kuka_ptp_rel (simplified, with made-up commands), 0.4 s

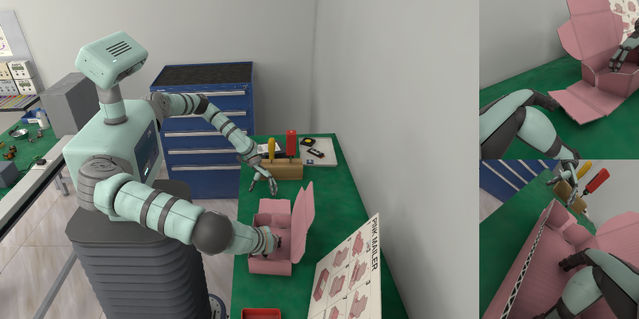R joints 80 39 -115 90 59 -7 31, 446 -68 843, 2 2 -100, 41 91 3, 81, tips 13 -7 102, 18 88 105, 4 90 105. L joints 29 69 -60 99 106 -21 9, 414 237 871, -15 -53 -83, -96 28 0, 81, tips 13 10 103, 17 -88 105, 4 -90 105. Torso joints 337. Base. Camera 444 -852 1745, -9 83 -55, 100 6 -6

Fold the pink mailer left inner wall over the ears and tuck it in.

R: SET_middle({middle_x 0.4, middle_y -1.4, middle_z 0.6})
L: PTP_REL {A1 -1.11, A2 -2.67, A3 0.15, A4 -2.57, A5 -0.03, A6 0.35, A7 -2.31}
